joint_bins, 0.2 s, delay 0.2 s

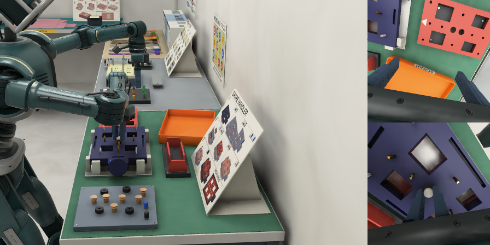R joints 80 12 -89 103 81 -91 31, 368 26 69, 0 0 -100, -87 49 0, 17. L joints 92 62 -77 105 94 -103 44, 439 308 197, 1 -1 -100, -2 100 -1, 110. Torso joints 427. Base. Camera 427 -1732 763, 9 94 -34, 100 -9 2

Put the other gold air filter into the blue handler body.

127 128 128 128 127 129 128 0 128 128 128 128 128 128 128 255 128 128 128 128
